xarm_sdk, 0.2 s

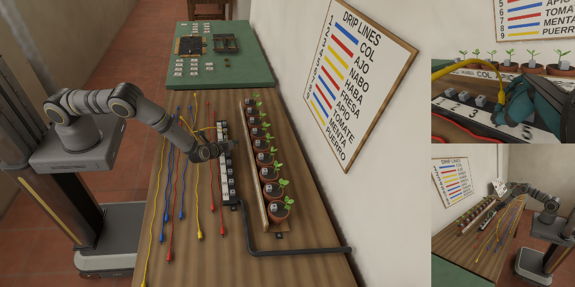R 634 47 859, 9 77 -64, 99 -1 13, 12, tips 15 22 90, 15 57 91, 5 37 62. Base. Camera 540 -722 1613, 4 71 -70, 100 -6 0
arm.set_servo_cartesian([634.3, 47.3, 858.5, 168.7, -49.5, 97.8])
arm.set_gripper_position(132)
arm.move_thumb(14.5, 21.9, 90.4)
arm.move_index(14.6, 57.1, 91.4)
arm.move_middle(5.2, 36.8, 61.8)
base.move(0.0, 0.0, 0.0)

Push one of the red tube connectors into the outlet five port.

arm.set_servo_cartesian([631.0, 30.5, 876.0, 168.7, -49.5, 97.8])
arm.set_gripper_position(239)
arm.move_thumb(13.5, 12.9, 90.4)
arm.move_index(13.6, 65.1, 91.4)
arm.move_middle(5.2, 36.8, 62.0)
base.move(0.1, 0.1, 0.0)
